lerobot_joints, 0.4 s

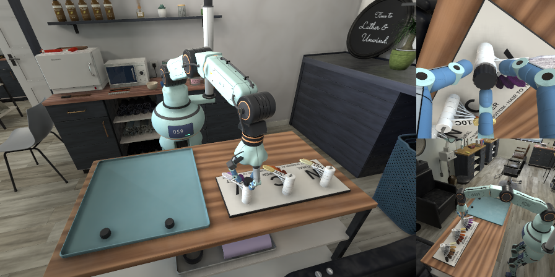R joints -14 60 40 -2 74 -167, 667 169 111, 1 -1 -100, -100 -3 -1, 37, tips 0 -26 147, 23 13 146, -23 13 146. Torso joints 309. Base. Camera 1097 -42 567, -83 16 -53, 22 98 -3
{"j1.pos": -14.3, "j2.pos": 60.4, "j3.pos": 39.9, "j4.pos": -1.9, "j5.pos": 74.4, "j6.pos": -167.0, "grip.pos": 26, "thumb_x.pos": 0.0, "thumb_y.pos": -26.4, "thumb_z.pos": 146.7, "index_x.pos": 22.8, "index_y.pos": 13.4, "index_z.pos": 146.4, "middle_x.pos": -22.6, "middle_y.pos": 13.2, "middle_z.pos": 146.3, "t1.pos": 308.8, "forward.pos": 0.0, "left.pos": 0.0, "turn_left.pos": 0.0}

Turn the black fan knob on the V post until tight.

{"j1.pos": -14.3, "j2.pos": 60.3, "j3.pos": 39.9, "j4.pos": -1.9, "j5.pos": 74.4, "j6.pos": -166.9, "grip.pos": 16, "thumb_x.pos": 0.0, "thumb_y.pos": -17.9, "thumb_z.pos": 146.8, "index_x.pos": 16.5, "index_y.pos": 9.1, "index_z.pos": 146.5, "middle_x.pos": -16.2, "middle_y.pos": 10.0, "middle_z.pos": 146.3, "t1.pos": 308.8, "forward.pos": 0.0, "left.pos": 0.1, "turn_left.pos": 0.0}
